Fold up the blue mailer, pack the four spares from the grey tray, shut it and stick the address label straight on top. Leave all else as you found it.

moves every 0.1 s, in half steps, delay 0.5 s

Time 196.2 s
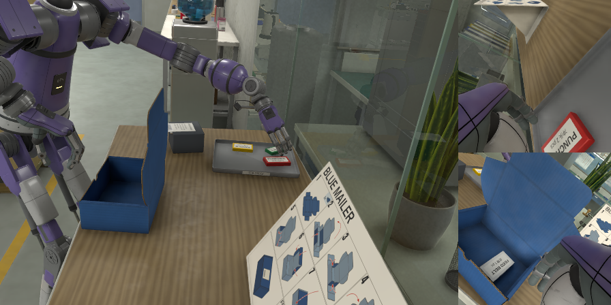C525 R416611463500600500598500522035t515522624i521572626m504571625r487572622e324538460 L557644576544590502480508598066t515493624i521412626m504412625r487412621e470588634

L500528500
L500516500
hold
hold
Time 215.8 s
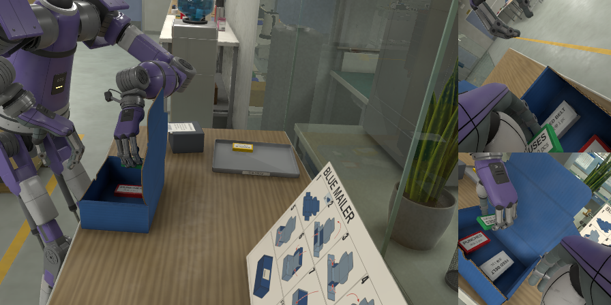C525 R416611463500600500598500522035t515522624i521572626m504571625r487572622e324538460 L446630500524597494509504599034t514481624i521431625m504431625r488437622e465596593

L502570501
L503544503t501490498i500505499m500504499
L501520502t500497500i500502500m500501500
Lt500501500i500499500m500499500r500499500
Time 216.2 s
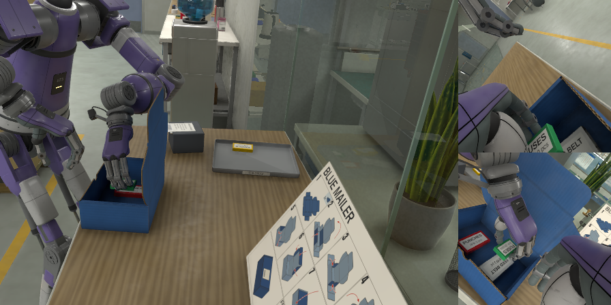C525 R416611463500600500598500522035t515522624i521572626m504571625r487572622e324538460 L445637485523597494502505600034t514481624i521431625m504431625r488437622e459598583

Lt500501500i500499500m500499500r500498500
Lt500502500i500498500m500498500r500497500
Lt500502500i500498500m500497500r500497500
Lt500505500i500494500m500492500r500493500
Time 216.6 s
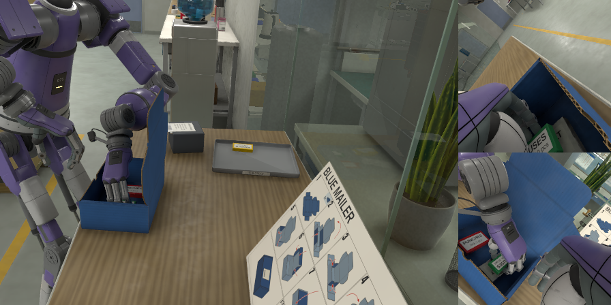C525 R416611463500600500598500522035t515522624i521572626m504571625r487572622e324538460 L445651484524597494501506600034t514481624i521431625m504431625r488437622e455604583

Lt501507500i500490500m500489500r500488500
Lt501504500r500488500
Lr500489500
Lm500499500r500494500
hold
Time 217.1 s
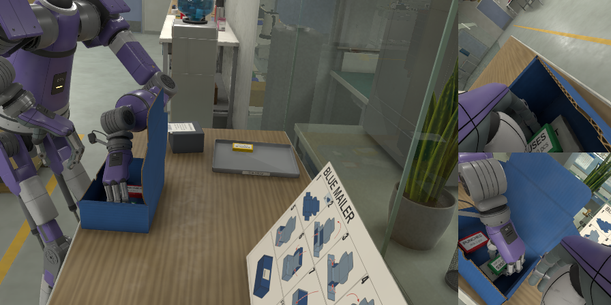C525 R416611463500600500598500522035t515522624i521572626m504571625r487572622e324538460 L445652484524597494501506600040t514484625i521428625m504428625r488433622e454604584

hold
hold
L502480499t500502500i500497500m500498500r500497500
L502454499
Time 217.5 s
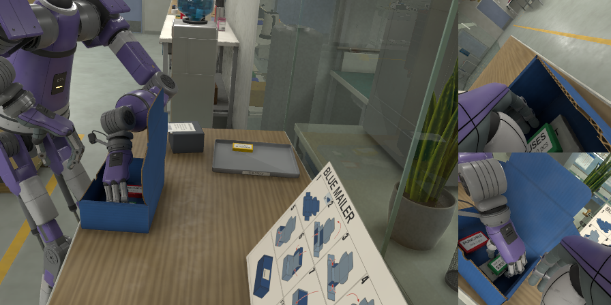C525 R416611463500600500598500522035t515522624i521572626m504571625r487572622e324538460 L445652484524597494501506600055t514488625i521419625m504418625r488420622e454604584

L501422504500498500500r500498500e526468495
L500404515500494500500e530462496
L499410540501484498500
L497438569503474497500
L495470601505460496500
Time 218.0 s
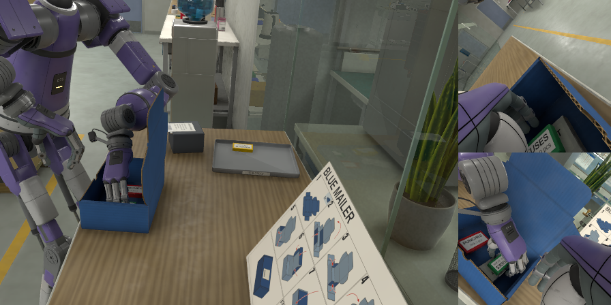C525 R416611463500600500598500522035t515522624i521572626m504571625r487572622e324538460 L445649484524597494501506600057t515489625i521417625m504417625r488417622e455604584

L497492621507452494500
L495504630507448494500e500528552
L496506632507448494500e497526549
L495504630509448495500e492526546
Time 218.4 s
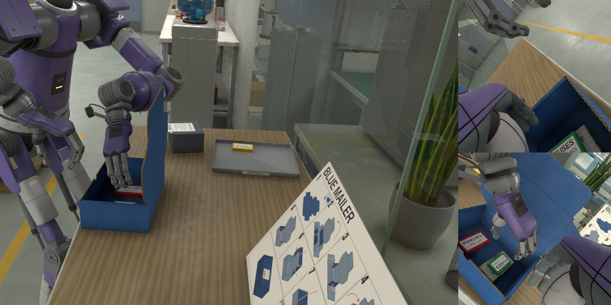C525 R416611463500600500598500522035t515522624i521572626m504571625r487572622e324538460 L445632490525597496494506600059t514490625i521416625m504416625r488415622e460598584

L495504622509450495500e511494532
L496504595507460496500e556418501
L501504570507470496500e575372472
L508502556510474497500e560370462
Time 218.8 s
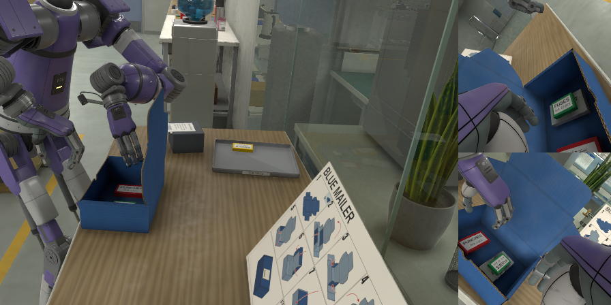C525 R416611463500600500598500522035t515522624i521572626m504571625r487572622e324538460 L444630514528596507462504593059t514490625i521416625m504416625r488415622e461602594

L506502552510476499500e536394465
L506502552510476499500t501502500i500498500m500498500r500498500e521412471
L519504567513466496500t501508500i500493500m500492500r500493500e517412479
L538502583519456495500t500513500i500487500m500487500r500487500e515414494
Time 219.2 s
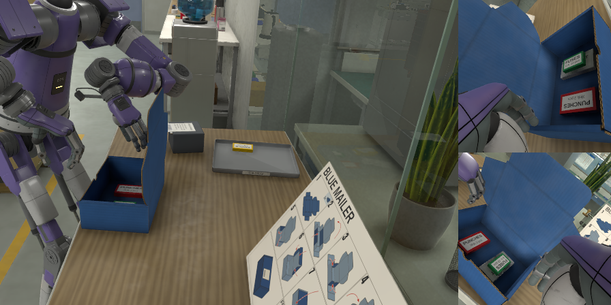C525 R416611463500600500598500522035t515522624i521572626m504571625r487572622e324538460 L443630538526594520435502576059t514490625i521416625m504416625r488415622e469591599

L564502588517454495500t500515500i500488501m500485500r500487500e519410524
L583504580512462497500i500491500r500490500e522412554
L601502571499474498500i500495500e520422594
L614498564491484498500
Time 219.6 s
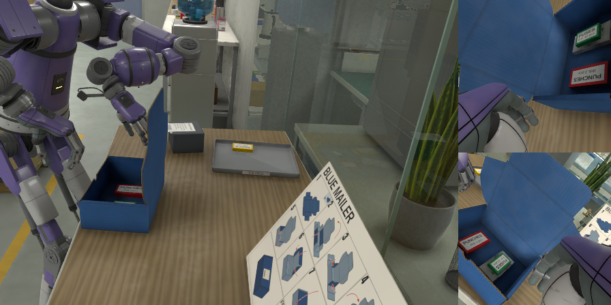C525 R416611463500600500598500522035t515522624i521572626m504571625r487572622e324538460 L445631550523592531422499563064t515492625i521414625m504414626r487413622e475572593

L621500559489488497500
L620500557490486494500
L622500555494482493500e485496608
L621500553501480496500e482514590
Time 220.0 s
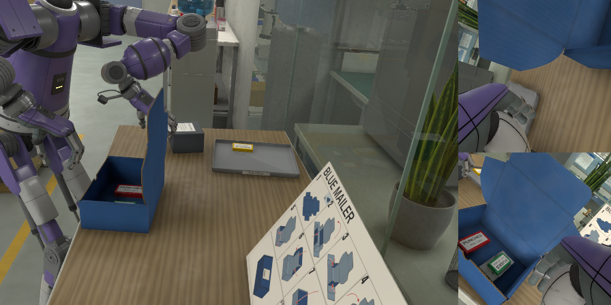C525 R416611463500600500598500522035t515522624i521572626m504571625r487572622e324538460 L457631566517589543409497541092t515507625i521401626m504400626r487400622e478559598

L623502554503478497500e484510567
L622502555503478497500
L621502553501478496500
L621502553501478496500
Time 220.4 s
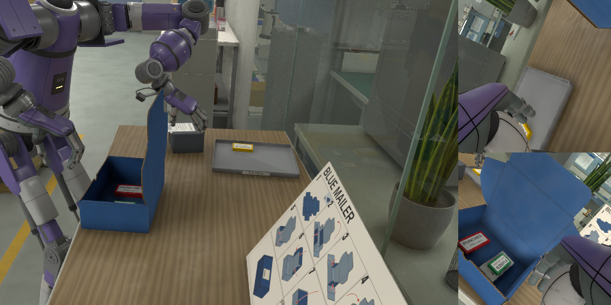C525 R416611463500600500598500522035t515522624i521572626m504571625r487572622e324538460 L482631578514591538405502531094t515507624i521399626m504399626r487399622e479550625

L605518547503482497500
L585538536503486497500
L551558519501492498500
L521564507
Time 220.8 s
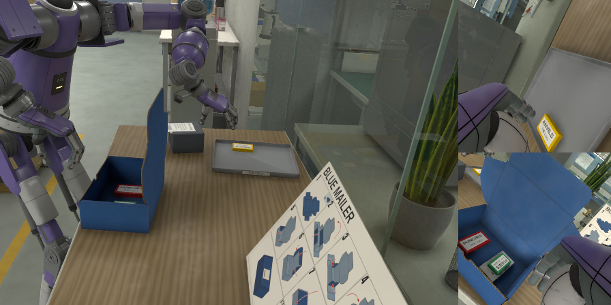C525 R416611463500600500598500522035t515522624i521572626m504571625r487572622e324538460 L507631589509590542401503516094t515507624i521399626m504399626r487399622e475552639

L499546498
L497520497
hold
L499502498
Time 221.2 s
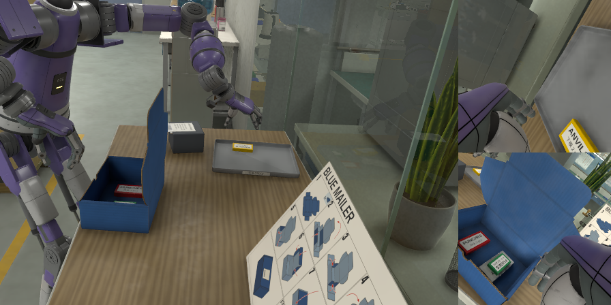C525 R416611463500600500598500522035t515522624i521572626m504571625r487572622e324538460 L527636599506590544400504504094t515507624i521399626m504399626r487399622e475554640

Li500498499
L499514498t500495501i500501500m500501500
L497526497t500501500i500499500m500499500
L497538497t500497501i500498500m500501500
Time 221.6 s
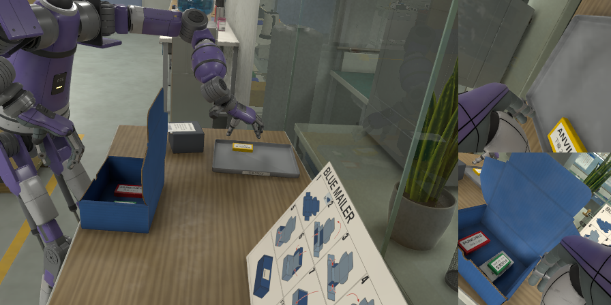C525 R416611463500600500598500522035t515522624i521572626m504571625r487572622e324538460 L528644599506590544400505503094t515507624i521399626m504399626r487399622e476560637

L499542496t500503499m500499500
L499540498
L500532500
L500518500
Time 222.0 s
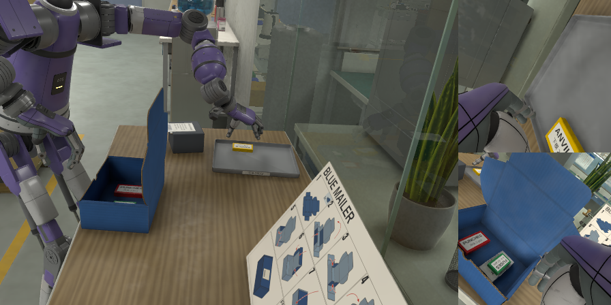C525 R416611463500600500598500522035t515522624i521572626m504571625r487572622e324538460 L528646598506590544400505504089t515505625i521402627m504399626r487399622e476561636

hold
hold
Lt500497501i500502500m500502500r500501500
Lt500494501i500505500m500504500r500504500
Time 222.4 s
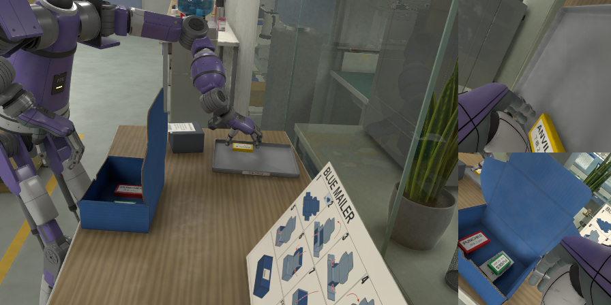C525 R416611463500600500598500522035t515522624i521572626m504571625r487572622e324538460 L527654598506590544400505504093t515507624i521399626m504399626r487399622e476565634

Lt500494500m500504500
L501500502t501496500i500504500m500504500r500504500
Lt501496500i500504500m500504500r500504500
Lt501495500i500504500m500505500r500504500
Li500504500m500505500r500504500
Lt501495500i500504500m500505500r500504500
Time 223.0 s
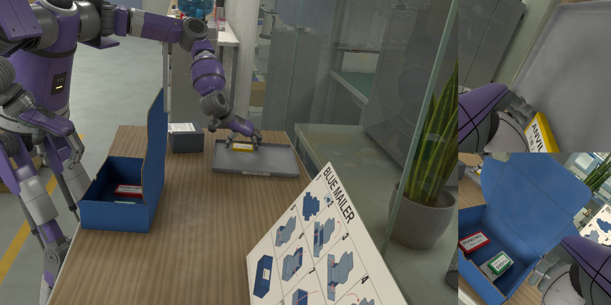C525 R416611463500600500598500522035t515522624i521572626m504571625r487572622e324538460 L527655598506590544400505504091t514506624i521401626m504400626r487400622e476566633

Lt501494500i500499500m500505500r500504500
Lt501494500m500505500r500504500
Lt501494500m500505500r500504500
Lt501498501m500500499r500504500
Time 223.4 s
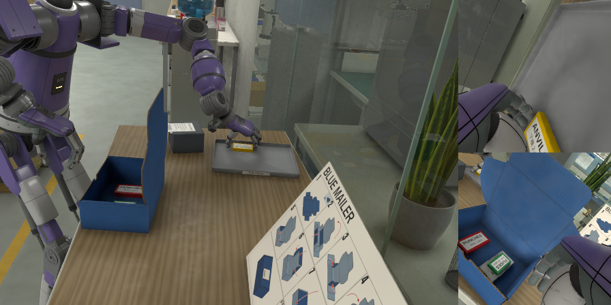C525 R416611463500600500598500522035t515522624i521572626m504571625r487572622e324538460 L527655598506590544400505504079t514501624i521407626m504406625r488406622e476566634

Lt501493501i500503500m500501500
Lt501489500i500506500m500503499
Lt502487500i500507500
L500496500t502488500m500505500
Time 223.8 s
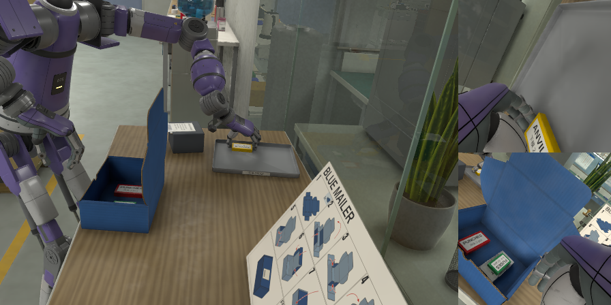C525 R416611463500600500598500522035t515522624i521572626m504571625r487572622e324538460 L527655598506590544400505504073t514497624i521407626m504411626r488410622e476566634

L500490500t502488500i500507500m501506500r500502500
L502476499
L502464499t500488500i499509501
L500462500
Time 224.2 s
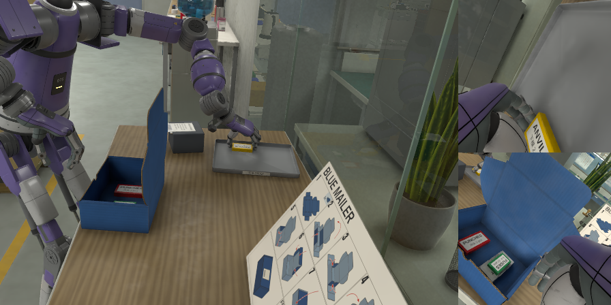C525 R416611463500600500598500522035t515522624i521572626m504571625r487572622e324538460 L527655598506590544400505504069t514494624i521409626m504411625r488414622e476566634

L498468499
L500480500
hold
Lt499488499i499508500
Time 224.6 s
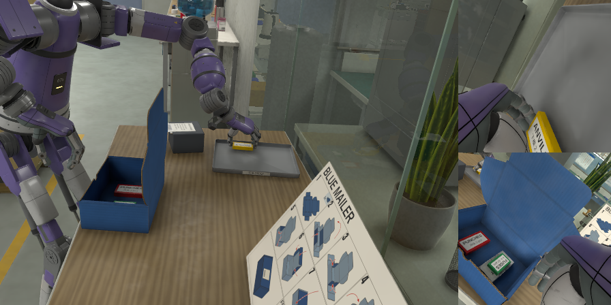C525 R416611463500600500598500522035t515522624i521572626m504571625r487572622e324538460 L527652598506590544400505504067t515493625i522409625m504413625r488416622e476565635

hold
L499496498
L499478498
L499456498
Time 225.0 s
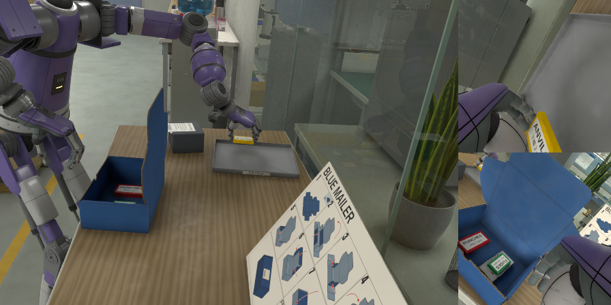C525 R416611463500600500598500522035t515522624i521572626m504571625r487572622e324538460 L527647598506590544400505504067t515493625i522409626m504413625r488416622e476562637

L488430495498502501500e495460520
L472416489500506500500
L438434472500516500500
L405466456500522500500
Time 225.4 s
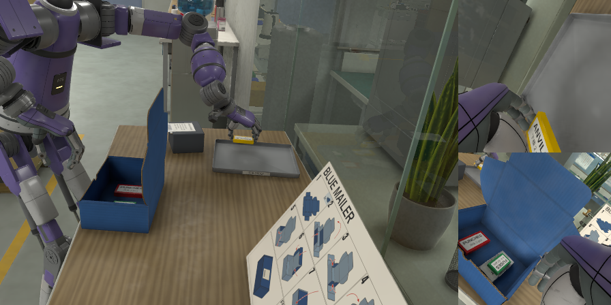C525 R416611463500600500598500522035t515522624i521572626m504571625r487572622e324538460 L527646598506590544400505504067t515493624i522409626m504413625r488416622e476562637

L384492450500526500500e501496498
L377498446500528500500e507500479
L372502445501528502500e512502463
L374502442501528502500
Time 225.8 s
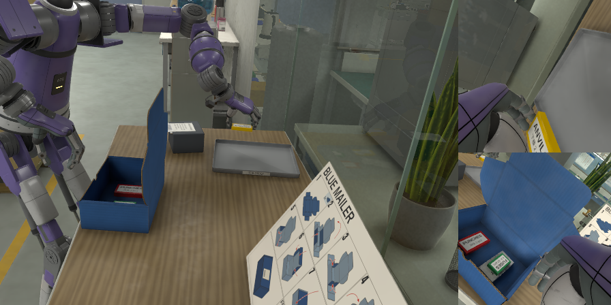C525 R416611463500600500598500522035t515522624i521572626m504571625r487572622e324538460 L524632596508590543400505507067t514493624i522409626m504413625r488416622e475556641

L378502445505524503500
L375500442510522506500e519524399
L375502442518516505500e517522362
L377504439522512504500e504504322
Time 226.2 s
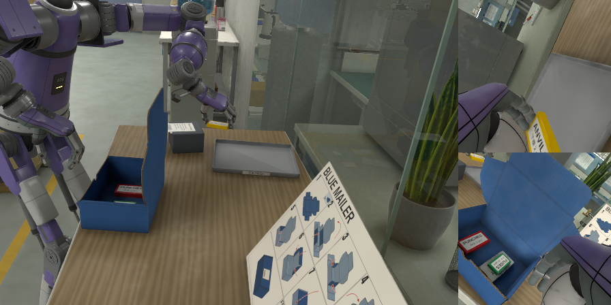C525 R416611463500600500598500522035t515522624i521572626m504571625r487572622e324538460 L500630586516590541404506526067t514493624i522409626m504413625r488416622e475554641

L380502434521516500500e483480301
L389500432513524496500e463480317
L407498427502536499500e456492365
L425502419495548504500e464496410
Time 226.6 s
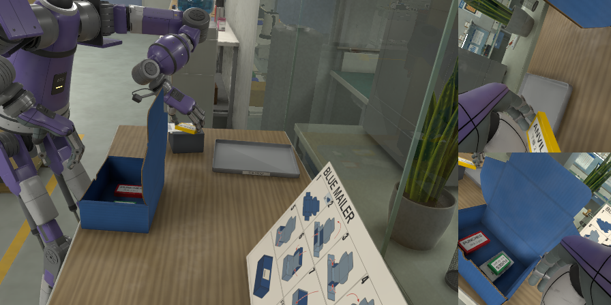C525 R416611463500600500598500522035t515522624i521572626m504571625r487572622e324538460 L476630574521588541409502542067t514493624i522409626m504413625r488416622e479557627

L451500406486562508500e482486457
L473498396480570510500e499480498
L490498384482574509500e512498528
L502500375485574506500e522524550
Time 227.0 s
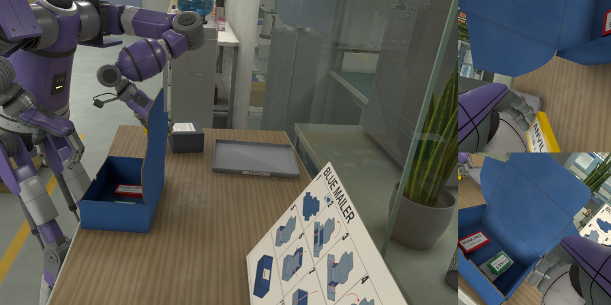C525 R416611463500600500598500522035t515522624i521572626m504571625r487572622e324538460 L453630561529583548416498554067t514493624i522409626m504413625r488416622e476556591

L511504376491568505500e520544550
L515508384494562502500e510550537
L512530409498548499500e502548516
L509552437498532499500e496556507
